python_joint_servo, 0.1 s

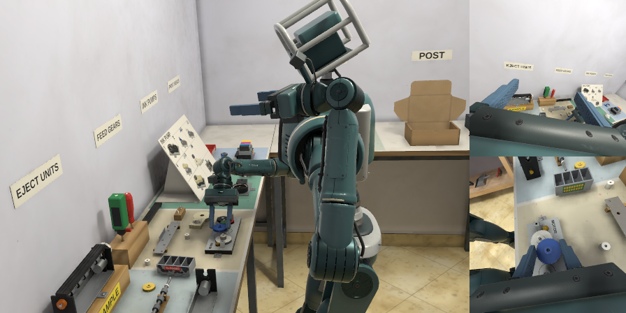R joints 10 35 -25 113 -111 78 -52, 370 -103 59, 3 66 -75, 100 -5 0, 46. L joints 7 68 90 140 -61 90 29, 216 312 561, 90 -43 -12, -43 -90 3, 110. Torso joints 486. Base. Camera 141 1297 780, 11 -94 -32, -99 -10 -6
right.servo_j([0.173, 0.603, -0.445, 1.974, -1.931, 1.359, -0.912])
right.gripper.move(0.046)
left.servo_j([0.125, 1.186, 1.562, 2.442, -1.070, 1.571, 0.514])
left.gripper.move(0.110)
torso.move(0.486)
base.move(0.000, 0.000, 0.000)

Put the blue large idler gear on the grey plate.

right.servo_j([0.165, 0.599, -0.452, 1.948, -1.937, 1.339, -0.937])
right.gripper.move(0.036)
left.servo_j([0.123, 1.186, 1.559, 2.443, -1.073, 1.569, 0.513])
